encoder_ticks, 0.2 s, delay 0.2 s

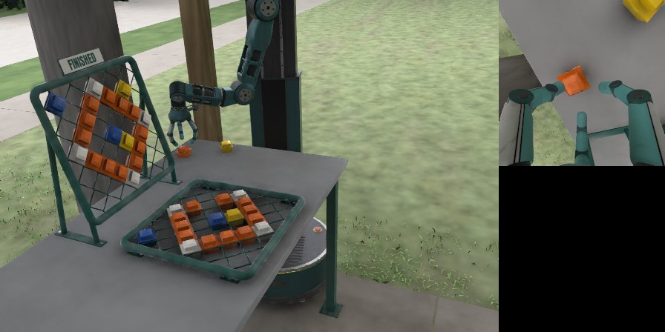R joints 60 13 95 -41 -105 -100, 203 -354 82, 0 1 -100, 89 46 1, 62, tips 0 -39 152, 34 19 153, -34 20 153. Torso joints 737. Base. Camera 1907 314 803, -88 -20 -43, -19 98 -7
2732,2198,3124,1577,850,912,62,0,-39,152,34,19,153,-34,20,153,737,0,0,2048

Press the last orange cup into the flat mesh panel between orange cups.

2763,2209,3083,1580,867,939,62,0,-39,152,34,20,152,-34,19,152,737,0,0,2048
